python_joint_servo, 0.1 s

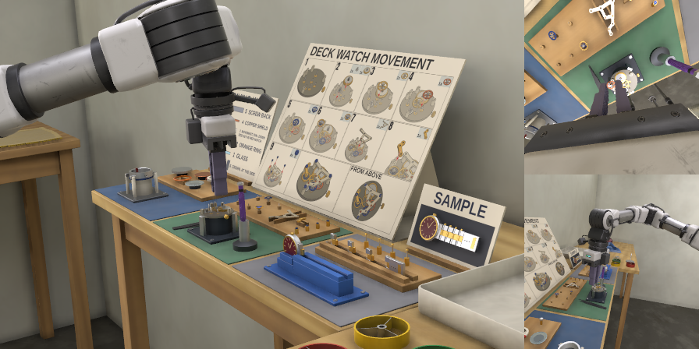R joints 29 106 -94 109 -76 80 82, 665 209 916, 1 0 -100, -5 -100 -1, 14. Torso joints 610. Base. Camera 369 -1132 1281, 26 93 -25, 96 -28 -5
arm.servo_j([0.501, 1.857, -1.648, 1.908, -1.332, 1.401, 1.430])
arm.gripper.move(0.014)
torso.move(0.610)
base.move(0.000, 0.000, 0.000)

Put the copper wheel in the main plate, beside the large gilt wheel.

arm.servo_j([0.581, 1.858, -1.644, 1.989, -1.338, 1.389, 1.430])
arm.gripper.move(0.009)
